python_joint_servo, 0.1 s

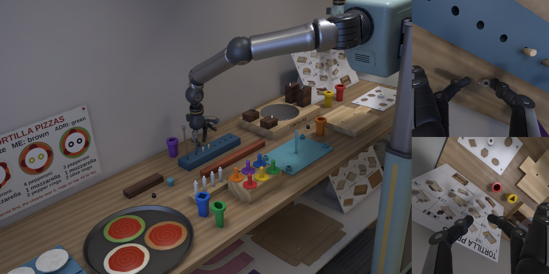R joints 134 56 -130 112 -81 21 9, 476 -351 323, 0 0 -100, -64 77 0, 25, tips 0 -22 144, 23 101 131, 0 21 146, -23 98 133. L joints 83 48 -122 57 -52 18 38, 581 487 26, 3 -7 -100, -38 92 -8, 36, tips 0 28 145, 23 -101 131, 0 -26 147, -23 -102 129. Torso joints 873. Base. Camera -748 1541 949, 68 -56 -47, -66 -75 -8
right.servo_j([2.347, 0.986, -2.265, 1.960, -1.407, 0.360, 0.161])
right.gripper.move(0.025)
right.move_thumb(0.000, -0.022, 0.144)
right.move_index(0.023, 0.101, 0.131)
right.move_middle(0.000, 0.021, 0.146)
right.move_ring(-0.023, 0.098, 0.133)
left.servo_j([1.448, 0.840, -2.126, 0.997, -0.909, 0.319, 0.667])
left.gripper.move(0.036)
left.move_thumb(0.000, 0.028, 0.145)
left.move_index(0.023, -0.101, 0.131)
left.move_middle(0.000, -0.026, 0.147)
left.move_ring(-0.023, -0.102, 0.129)
torso.move(0.873)
base.move(0.000, 0.000, 0.000)

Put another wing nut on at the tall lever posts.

right.gripper.move(0.026)
right.move_thumb(0.000, -0.022, 0.145)
right.move_index(0.023, 0.104, 0.129)
right.move_ring(-0.023, 0.102, 0.129)
left.servo_j([1.441, 0.824, -2.129, 0.962, -0.907, 0.337, 0.657])
left.move_index(0.023, -0.104, 0.128)
